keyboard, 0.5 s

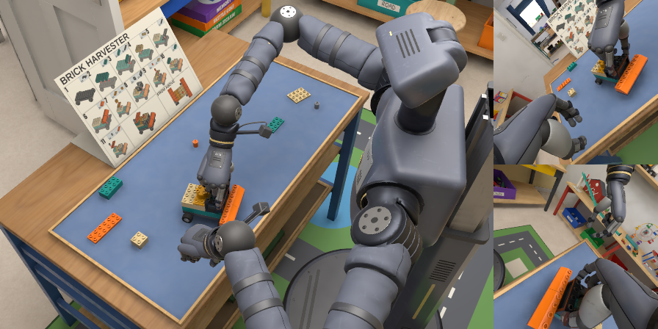R -63 1013 765, 0 100 2, -26 2 -97, 39, tips 15 10 125, 15 82 125, 6 45 63, -10 42 56, -22 42 51. L -92 979 566, 1 100 0, 77 0 -64, 23, tips 15 -28 125, 23 -66 125, 6 -66 125, -10 -41 66, -21 -40 59. Base. Camera 1859, 0 76 65, 100 0 0

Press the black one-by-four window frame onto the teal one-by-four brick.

R> a1 f4 s2 k1 x15
